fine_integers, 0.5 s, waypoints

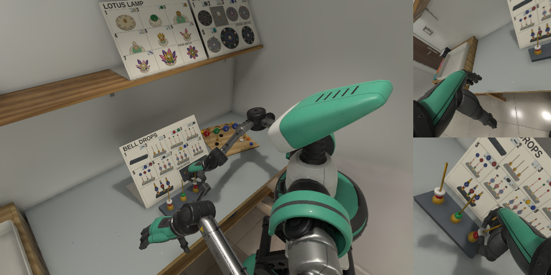R 486 -109 64, 1 0 -100, 97 -23 1, 10, tips 17 30 106, 19 63 108, 7 45 63, -10 43 56, -22 42 51. L 415 299 231, -1 0 -100, -100 0 1, 96, tips 15 12 123, 21 -106 124, 4 -106 125, -13 -107 122, -28 -104 102. Base. Camera 180 654 883, 26 -78 -56, -95 -31 0
48594,-10870,6396,24564,19517,179,965,1679,2960,10647,1850,6339,10833,658,4511,6261,-1044,4298,5570,-2196,4198,5105,41503,29897,23132,22194,-22206,-123,9600,1510,1200,12309,2107,-10568,12422,400,-10622,12529,-1252,-10687,12155,-2813,-10441,10220,0,0,0

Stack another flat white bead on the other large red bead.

48596,-10880,6416,24658,19404,214,1377,1680,2628,10681,1862,6654,10854,658,4513,6253,-973,4236,5607,-2134,4153,5119,41530,29910,23127,22229,-22196,-4,9600,1510,1199,12309,2107,-10568,12422,400,-10622,12529,-1251,-10687,12155,-2813,-10441,10220,28,-8,3
